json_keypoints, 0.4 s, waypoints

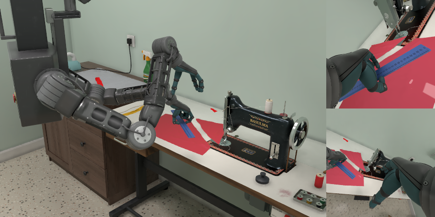R 559 -219 327, 0 0 -100, 100 0 0, 96, tips 15 -12 123, 21 106 124, 4 106 125, -12 107 122. L 674 18 49, 0 0 -100, -99 17 0, 18, tips 17 -23 107, 17 -68 108, 7 -44 65, -10 -42 57. Base. Camera -96 -1426 801, 39 84 -38, 91 -42 0
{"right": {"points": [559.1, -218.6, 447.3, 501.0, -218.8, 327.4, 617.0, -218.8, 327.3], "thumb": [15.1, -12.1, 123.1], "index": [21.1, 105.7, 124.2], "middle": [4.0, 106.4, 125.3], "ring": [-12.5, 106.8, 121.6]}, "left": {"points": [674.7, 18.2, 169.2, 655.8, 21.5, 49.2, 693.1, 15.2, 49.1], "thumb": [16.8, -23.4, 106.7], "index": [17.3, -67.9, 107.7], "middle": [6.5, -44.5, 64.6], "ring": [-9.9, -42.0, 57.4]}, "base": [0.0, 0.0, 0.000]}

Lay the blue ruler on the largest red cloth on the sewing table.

{"right": {"points": [558.9, -218.6, 447.2, 500.8, -218.8, 327.3, 616.8, -218.7, 327.2], "thumb": [14.9, -12.0, 123.1], "index": [21.1, 105.6, 124.3], "middle": [3.9, 106.3, 125.3], "ring": [-12.6, 106.7, 121.6]}, "left": {"points": [674.1, 8.9, 126.7, 662.6, 10.5, 6.7, 684.9, 7.5, 6.6], "thumb": [16.4, -25.2, 105.4], "index": [17.2, -63.5, 106.1], "middle": [6.5, -44.6, 64.6], "ring": [-9.8, -41.2, 58.1]}}
